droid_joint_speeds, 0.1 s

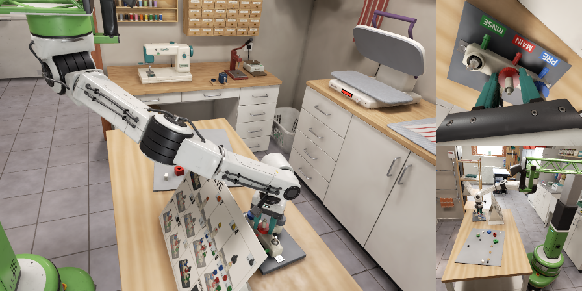R joints 60 83 -116 58 -82 64 129, 842 -286 62, 0 0 -100, -75 67 0, 37. Torso joints 565. Base. Camera 466 -865 769, 28 80 -53, 95 -29 7

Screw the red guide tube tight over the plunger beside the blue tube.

[0.00, 0.01, -0.02, 0.00, 0.02, -0.01, 0.61, 1.00, 0.000, 0.000, 0.000, 0.00]
